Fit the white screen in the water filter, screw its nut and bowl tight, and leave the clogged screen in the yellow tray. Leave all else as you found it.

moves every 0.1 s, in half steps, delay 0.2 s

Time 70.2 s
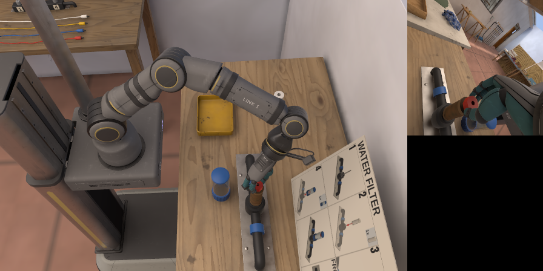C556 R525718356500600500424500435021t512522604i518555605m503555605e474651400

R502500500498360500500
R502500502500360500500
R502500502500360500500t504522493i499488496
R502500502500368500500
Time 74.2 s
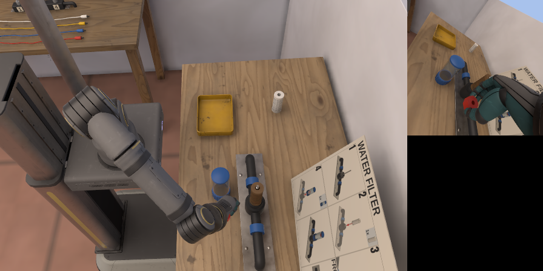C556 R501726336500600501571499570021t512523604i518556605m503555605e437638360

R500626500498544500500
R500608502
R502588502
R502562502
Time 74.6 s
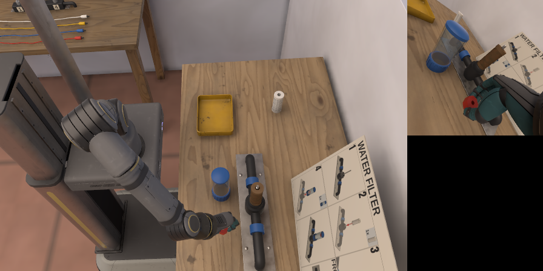C556 R500745335500600500591500541021t512522604i518556605m503555605e436642355

R502544502500500500500t502516495i500490497m500495498
R502524502t501505499i500497500m500498500
Rt500499500i500501500m500501500
Rt500499500m500501500
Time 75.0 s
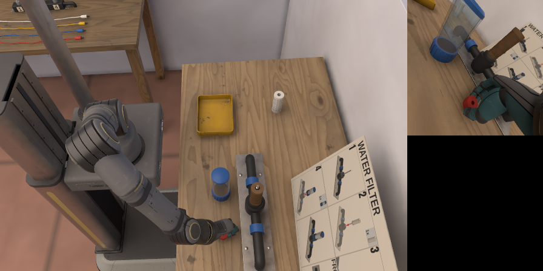C556 R500759336500600500593500538021t512522604i518556605m503555605e436649347

Rt500499500i500502500m500502500
Rt500498500i500502500m500503500
Rt500495500i500506500m500507500
Rt500489500i500511500m500512500
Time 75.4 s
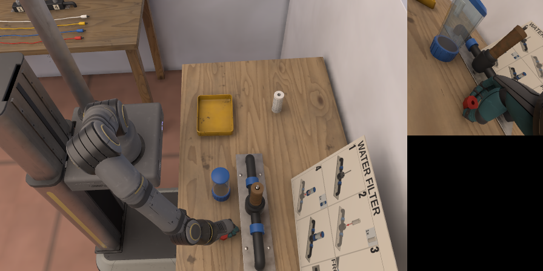C556 R500759336500600500593500538025t512520604i518558605m503556605e437650346

Rt500491500
Ri500505500m501507500
Rm501504500
R500496500m500501500
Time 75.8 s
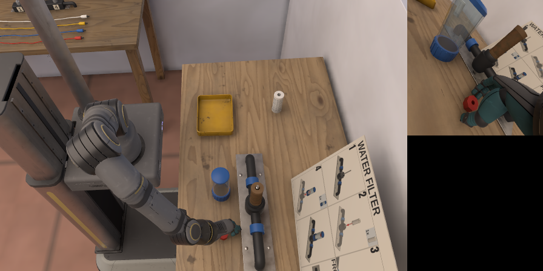C556 R501760336500600500593500538045t512511604i518568605m503567605e437650346

R500476500500496500500
R500448500500494500500m500499500
R502412500500492500500
R502384500500492500500
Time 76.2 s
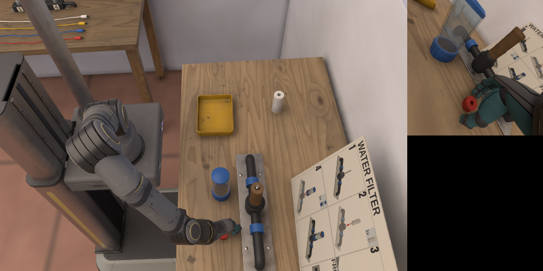C556 R500758336500600500592500539047t512510604i518569605m503569605e437650347

R502364500500490500500
R502358502500488500500
R508356509500488500500
R518360517500488500500
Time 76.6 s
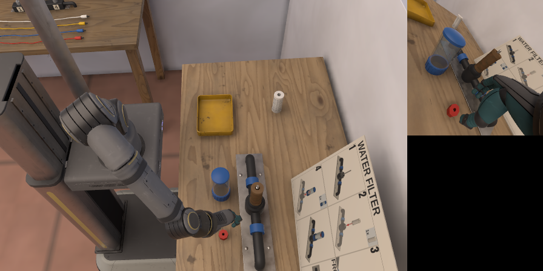C556 R500741336500600500590500543047t512510604i518569605m504569605e435640357

R542378536500486502500
R569402555500486502500
R591440575502486502500
R601472585502488500500
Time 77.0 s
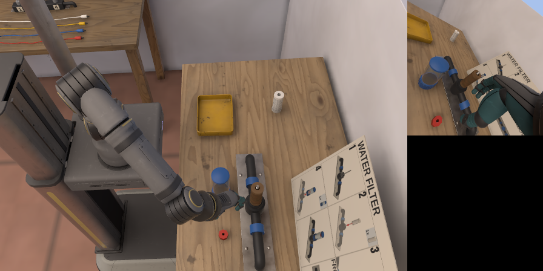C556 R503718338500600499587500549047t512510604i518569605m504569605e433632370

R594508581502488500500
R579536565500488498500
R549556541500488498500
R524566519500490498500t500503500i500497500m500497500
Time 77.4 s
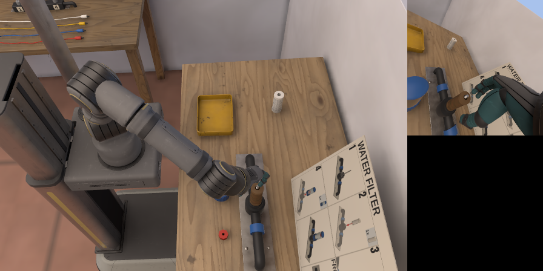C556 R520712352499600500583501556047t512510604i518569605m504569605e438632372

R507566505500492500500t500505500i500495500m500495500
R500560502500492500500t500505500i500495500m500495500
R500540500t500505500i500495500m500495500
Rt500504500i500495500m500495500
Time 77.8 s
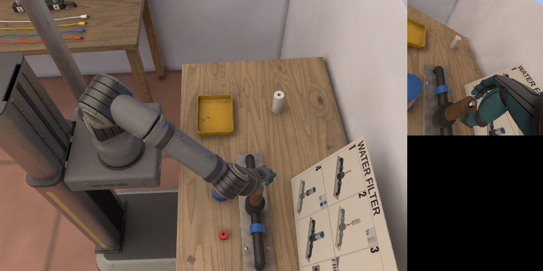C556 R525722356500600500579500561040t512513604i518565605m504565605e444636366

Rt500504500i500495500m500495500
Rt500504500i500495500m500495500
Rt500504500i500495500m500495500
Rt500501500i500499500m500499500
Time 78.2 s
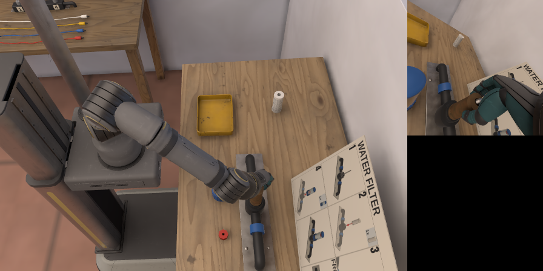C556 R525726356500600500578500563031t512517604i518560605m504560605e445638364

Rt501507499i499496499m500498499
Rt501514497i499493498m500497498
Rt501517496i499490497m500495498
hold
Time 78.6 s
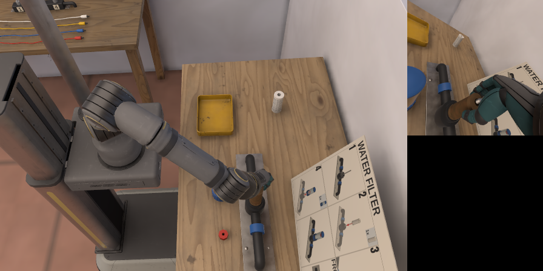C556 R525726356500600500578500563028t513517605i518558605m504558605e445638364

Rt500511498i500492498
hold
hold
hold
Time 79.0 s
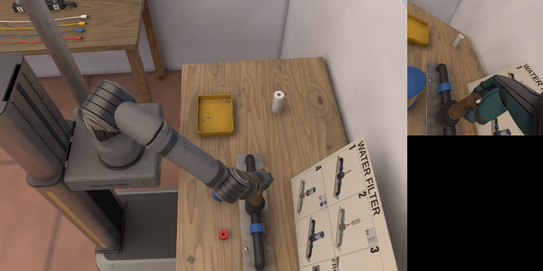C556 R525726356500600500578500563027t513519604i518557605m503558605e445638364

R500476500
R500450500
R500418500
R500398500t500513497
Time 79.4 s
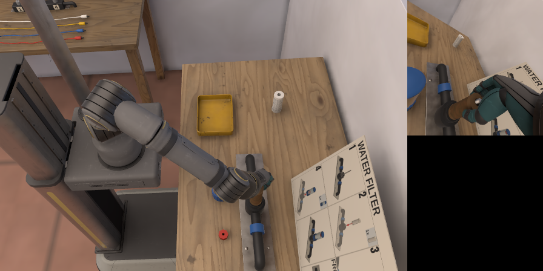C556 R525725356500600500578500563027t513518604i518557605m503558605e445638364

R502386500t500512497
R499386506t501514497i499492498m500495499
R489412535500494500500t501515497i499491498m500494499
R478444572500488500500t501517496i499489497m501493498
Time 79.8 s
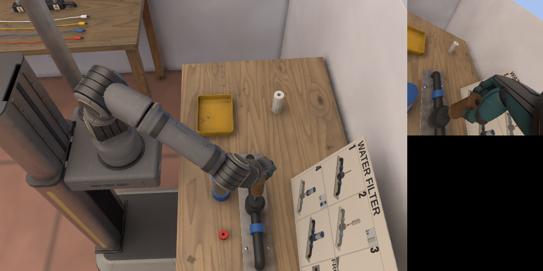C556 R525707356500600500578500563027t512519604i518557605m503558605e442634370

R467488607502480500500m501493498
R461518627502474500500
R458538635502468502500
R457544638500462502500
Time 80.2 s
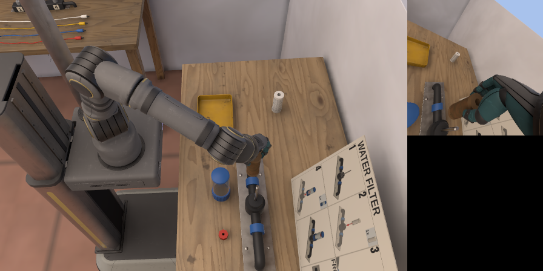C556 R521699369500600500573500568027t512519604i517557605m504558606e437629379

R457546638500458502500
R457546638500456500500
R455544638500454500500
R457544638500454500500
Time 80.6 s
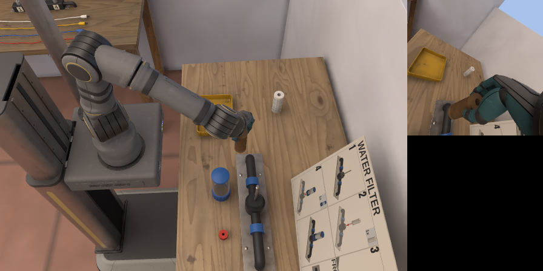C556 R514706392500600500556500583027t512519604i517557605m504558606e434627388

R457544638500454502500
R457544638502454502500
R457544638502456502500
R457544636502458500500e544512477
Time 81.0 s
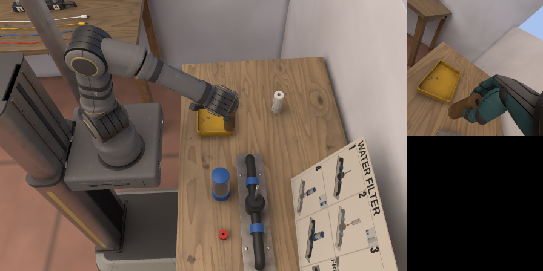C556 R507714416500600499532501595027t512519604i517557605m504558606e434627392

R459548629502460500500e561518471
R464552614502462500500
R475558579502468500500
R488558541500474500500
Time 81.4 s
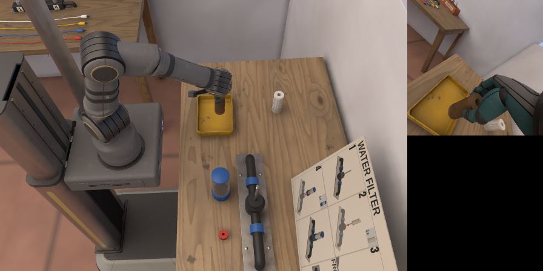C556 R499722439500600500508500600027t512519604i517557605m504558606e440629389

R497542513500482500500
R500522502
hold
Rt501511497i500493498m500495498
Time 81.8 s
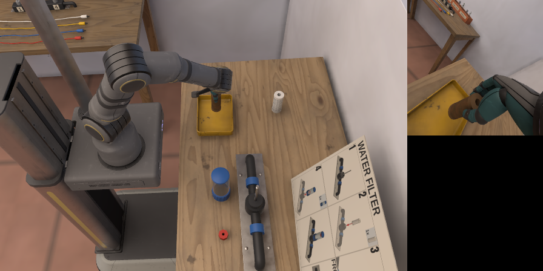C556 R497731447500600500493500600027t512519604i517557605m504558606e453634385

hold
hold
hold
hold
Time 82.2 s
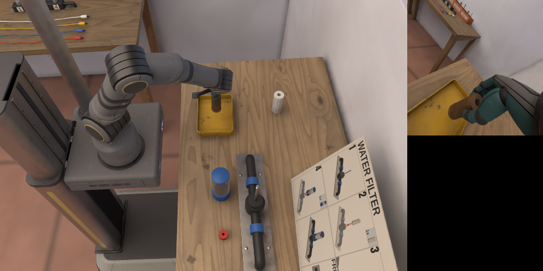C556 R497731447500600500492500600027t512518604i518557605m503558605e454634385

R501498496
hold
hold
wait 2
R500518500
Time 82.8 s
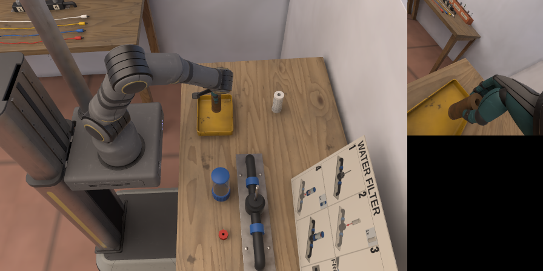C556 R497731446500600500492500600027t512518604i518557605m503558605e454634385

R500536500
R500554500
R500558500
R500552500t500514497i500493498
R500540498t500511498i500494499m500496499
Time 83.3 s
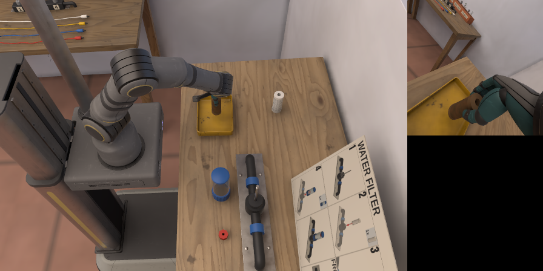C556 R497736446499600500492500600027t512518604i518557605m503558605e457637384

R500522498t500504500i500498500m500499500
Rt500499500i500501500m500501500
Rt500499500i500501500m500501500
R502500500t500498500i500502500m500502500
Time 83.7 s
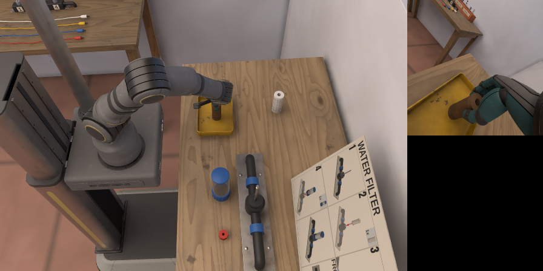C556 R497744446499600500492500600028t512518604i518557605m503558605e463641382

Rt500498500i500502500m500503500
Rt500494500i499507500m500507500
Rt501491500i499511500m500510500
Rt501494500
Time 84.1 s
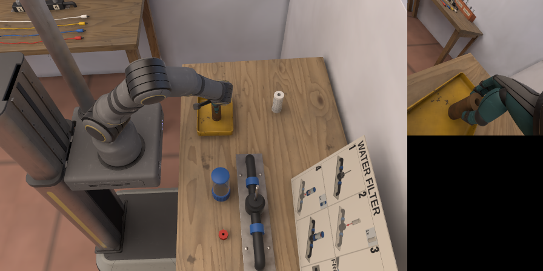C556 R497744446500600500492500600033t512515604i518560605m503561605e463641382

hold
hold
R500476498t500499500i500502500m500502500
R504452499t500498500i500503500m500503500
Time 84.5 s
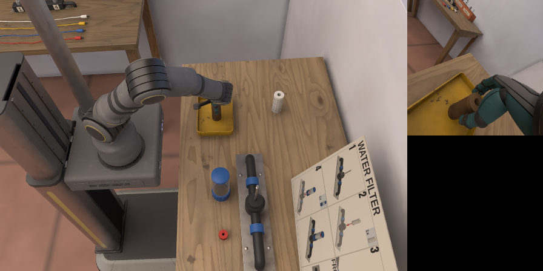C556 R497744446500600500492500600049t513508604i517570605m503570605e463641382

R521426502500504500500t500498500
R546420505500510500500
R586438511500516500500
R619466514502520500500
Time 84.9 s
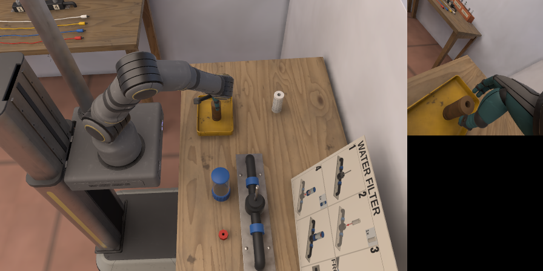C556 R499736446500600500493500600054t513507604i518573605m503573605e459638383

R641490518502522500500
R650500516500526500500
R651502518500526498500
R651502518500526498500
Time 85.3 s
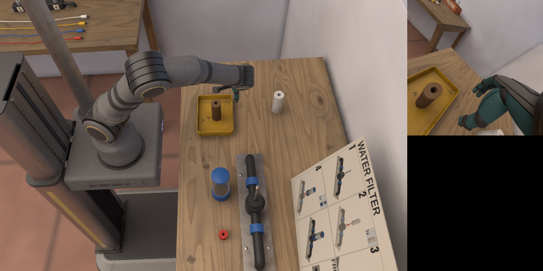C556 R518730449499600500505500600054t513506604i518573605m503573605e463640386

R646502517500524498500
R636506515500522498500
R598520510500516498500
R558536506
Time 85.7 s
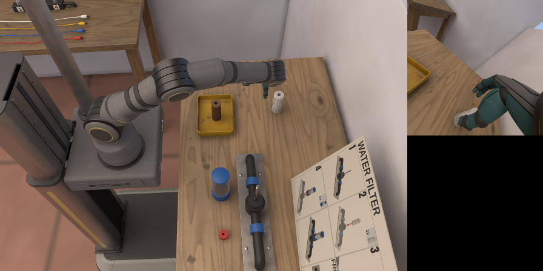C556 R543730452499600500519500598054t513506604i518573605m503573605e475652393

R525532503
R510520500502502498500
hold
hold
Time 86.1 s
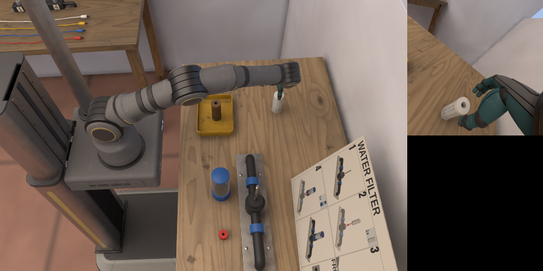C556 R553734453499600500524501597054t513506604i518573605m503573605e482663398

hold
hold
R494516501
R490532502t500503500i500497500m500497500
R490548502t500506500i500495500m500495500
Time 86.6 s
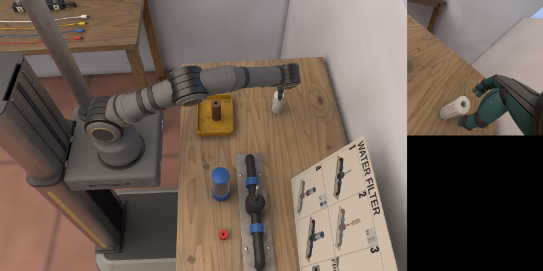C556 R554735453500600500525500597054t513506604i518573605m503573605e482663397

R496548501m500495500
R500534500t500505500i500495500m500495500
R500518500t500504500i500495500m500495500
Rt500504500i500495500m500495500
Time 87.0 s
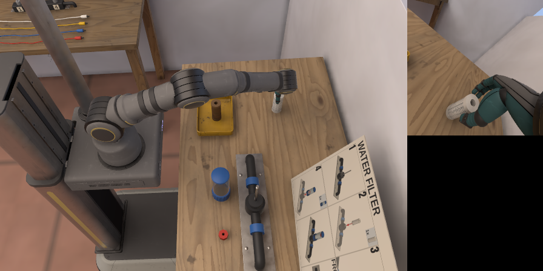C556 R553743453500600500525500597045t513511604i517568605m503568606e483665397

Rt500504500i500495500m500494500
Rt500504500i500495500m500494500
Rt500504500i500495500m500494500
Rt500504500i500495500m500494500
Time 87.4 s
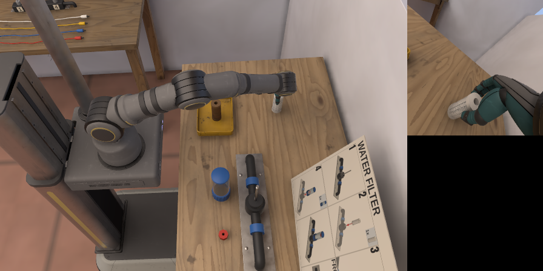C556 R553744454500600500525500597034t513516604i517562605m503562606e484667397

Rt500499500i500497500m500494500
Rt500506499i500497499m500498499
Rt500513497i500494498m500498498
Rt501519495i500491497m501497497
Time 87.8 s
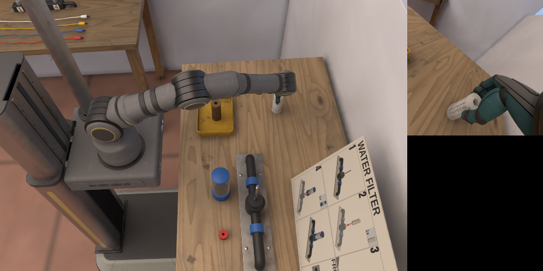C556 R553744454500600500525500597029t513516605i517558606m503556606e484667397

Rt501517496m501495498
Ri499489497m501493498
R500494498t501511498i499493499m500495499
R500474498
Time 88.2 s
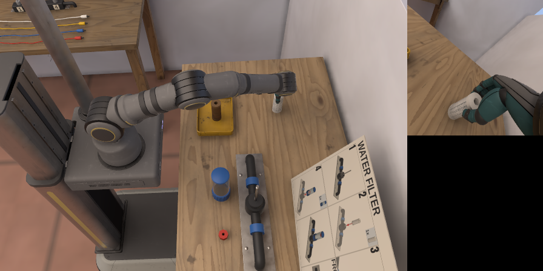C556 R553744454500600500525500597027t513519604i518558605m503558605e484667397

R500448498500502500500
R498418490500506500500
R493400475500512500500
R484402442500518500500
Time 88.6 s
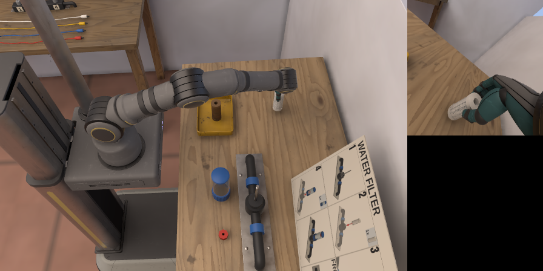C556 R553739453500600500526500597027t513519604i517558605m503558605e483665397

R475414409500522500500t501513497i500491497m500495498
R467430382500524500500t501515496i500490497m500494498
R463440369500526502500t501516496i500490497
R461448361500528502500m501494498
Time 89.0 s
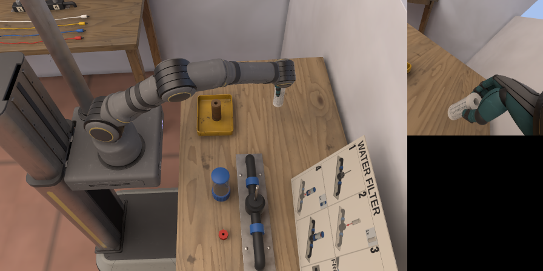C556 R550724443501600500536500593027t513518604i518558605m503557605e476652393

R461450359500530502500
R461450359498530502500
R461450361498530502500
R461450361498530502500
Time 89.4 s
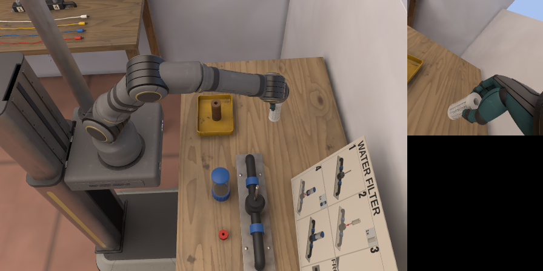C556 R544716423501600501549499587026t513519604i518558605m503557605e462640384

R463450361500530500500
R463450359500530500500
R463448359500528502500
R461450361500524502500
